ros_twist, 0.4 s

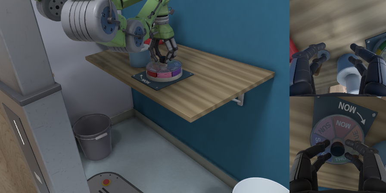R 440 -68 80, 0 0 -100, -13 99 0, 34, tips 19 -25 146, 18 25 146, -18 25 146, -18 -25 146. L 600 104 100, 0 0 -100, -57 -82 0, 57, tips 19 37 146, 18 -37 147, -18 -37 147, -18 36 147. Base. Camera -315 -739 463, 59 64 -49, 70 -71 -9

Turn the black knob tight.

right_twist: {linear: {x: 0.001, y: 0.001, z: 0.000}, angular: {x: 0.00, y: 0.02, z: 2.12}}
right_gripper: {position: 0.034}
right_thumb: {thumb_x: 0.000, thumb_y: 0.000, thumb_z: 0.000}
right_index: {index_x: 0.000, index_y: 0.000, index_z: 0.000}
right_middle: {middle_x: 0.000, middle_y: 0.000, middle_z: 0.000}
right_ring: {ring_x: 0.000, ring_y: 0.000, ring_z: 0.000}
left_twist: {linear: {x: 0.000, y: 0.000, z: 0.000}, angular: {x: 0.00, y: 0.00, z: 0.00}}
left_gripper: {position: 0.057}
left_thumb: {thumb_x: 0.000, thumb_y: 0.000, thumb_z: 0.000}
left_index: {index_x: 0.000, index_y: 0.000, index_z: 0.000}
left_middle: {middle_x: 0.000, middle_y: 0.000, middle_z: 0.000}
left_ring: {ring_x: 0.000, ring_y: 0.000, ring_z: 0.000}
cmd_vel: {linear: {x: 0.000, y: 0.000}, angular: {z: 0.000}}
